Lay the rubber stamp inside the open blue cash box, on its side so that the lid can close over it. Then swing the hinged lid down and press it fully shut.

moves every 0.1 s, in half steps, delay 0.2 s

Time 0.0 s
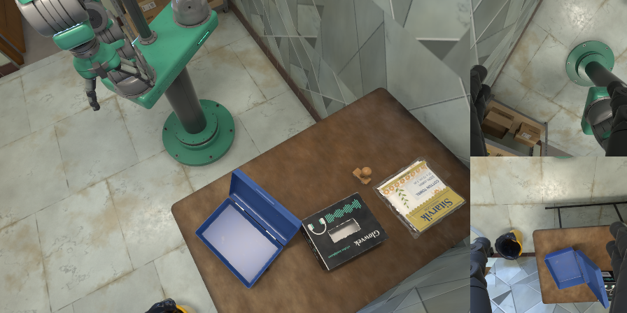C566 R412631353500600500588500548126t500425646i512574647m488574647e382552408 L523638545500600500449500414126t500575645i512426647m488426647e463555532

hold
R514506499t500506500i500494500m500494500
R538518493t500512500i500489500m500489500
R563530489501504498500t500511500i500489500m500489500
R583540488504508495500t500509499i500490499m500490499
R593546485507514492500t500507500i500489500m500489500
R600548484508518488500t500506500i500489500m500489500
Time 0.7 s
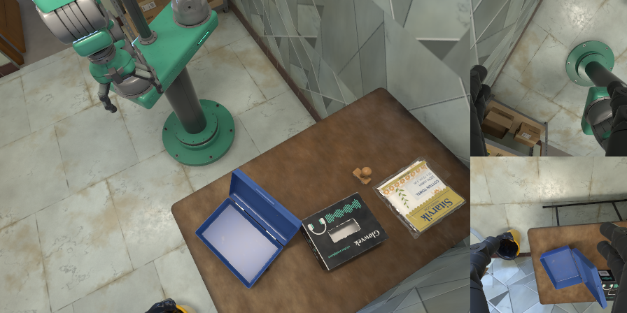C566 R422636351500600501589499546108t500437646i512562647m488562647e388553405 L523638545500600500449500414126t500575645i512426647m488426647e463555531

R602548483509522484500t500506500i500488500m500488500
R601550485512524484500t500506500i500489500m500489500
R598550485513528482500t500507500i500489500m500489500
R600550484512530481500t500508500i500488500m500488500e542532452
R600550484512530481500t500509500i500488500m500488500e542534455
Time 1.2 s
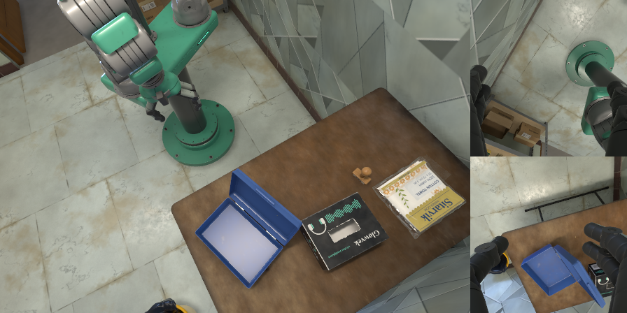C566 R448648348511599509595487529081t500447646i512545647m488545647e402560391 L523638545500600500449500414126t500575645i512426647m488426647e463555531

R601546482512532481500t500509500i500495500m500495500e538536454
R601548482513532479500t500509500i500496500m500496500e537538452
R600550484513530479500t500509500
R599548481512530481500t500502499i500497499m500497499
R601550482512528481500t500510498i500490498m500490498
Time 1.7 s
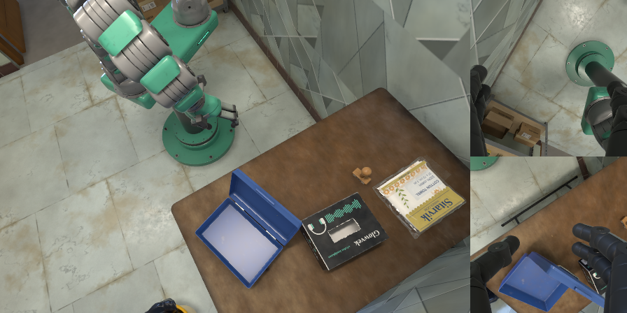C566 R474662344529594515595470499056t500460646i512533647m488533647e415569378 L523638545500600500449500414126t500575645i512426647m488426647e463555532

R601548482510528482500t500505500i500499500m500499500
R600548484510528482500t500507500i500496500m500496500
R601548482510526482500t500500501i500504501m500504501
R601548482509526484500
R599550481509526484500
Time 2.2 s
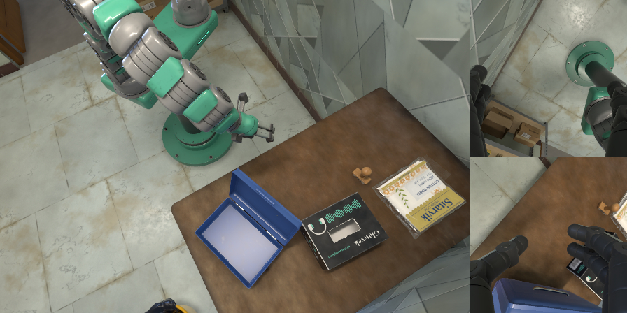C566 R501675340546587517587459473041t500469645i512528646m488528646e427582367 L523638545500600500449500414126t500575645i512426647m488426647e463555532

R600550484509524484500t500499500
R601550482508522485500
R601552482509522487500
R601548479508522485500
R598550482508522485500
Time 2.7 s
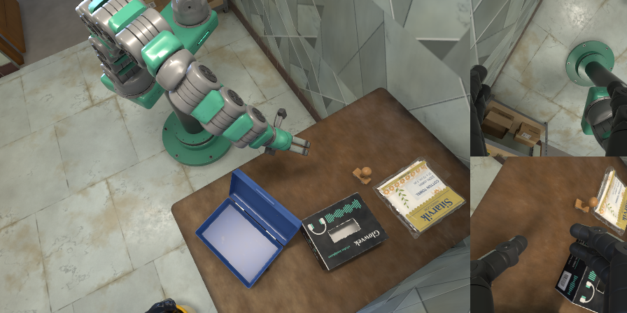C566 R528688335559580514575453452046t500468646i512531647m488531647e442597359 L523638545500600500449500414126t500575645i512426647m488426647e463555532

R600550484506522487500
R601552482506522487500
R598548482506520487500
R594552484508520488500
R590542483506520487500
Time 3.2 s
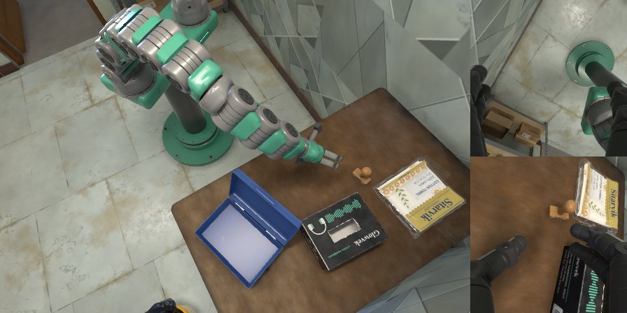C566 R554701331568573508560451436047t500468646i512531647m488531647e459616356 L523638545500600500449500414126t500575645i512426647m488426647e463555531

R578542486505518488500
R564530487505516488500
R549528493505514491500
R532516494502510491500
R514508496
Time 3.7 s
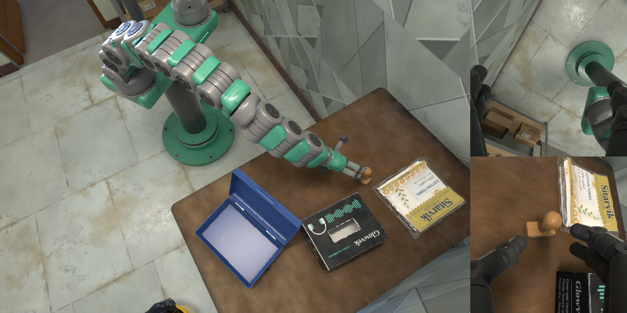C566 R574712328575566502545452425047t500468646i512531647m488531647e474635356 L523638545500600500449500414126t500575645i512426647m488426647e463555531

hold
R501498498500502500500
hold
hold
hold
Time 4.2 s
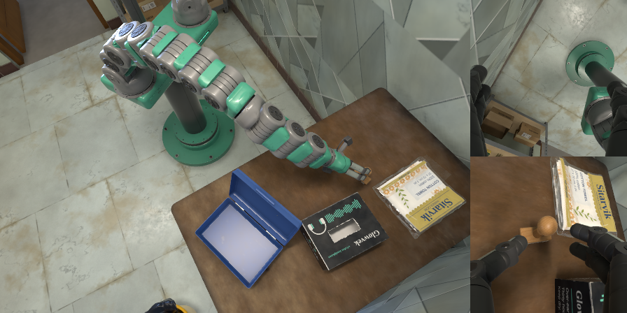C566 R577713328577564500541451423047t500468646i512531647m488531647e477639357 L523638545500600500449500414126t500575645i512426647m488426647e463555532

hold
R517518499500498500500
R534536498
R541546499500498500500
R543538500t500503500i500497500m500497500
R536532502t500505500i500495500m500495500
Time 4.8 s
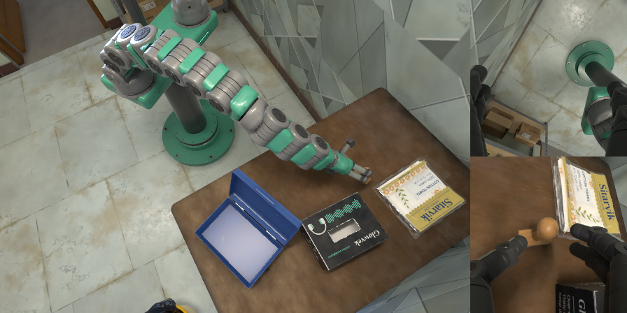C566 R581717327576565501542451424047t500468646i512531647m488531647e479644357 L523638545500600500449500414126t500575645i512426647m488426647e463555532

R526518501t500505500i500495500m500495500
R513514501t500505500i500495500m500495500
Rt500505500i500495500m500495500
Rt500505500i500495500m500495500
Rt500505500i500495500m500495500
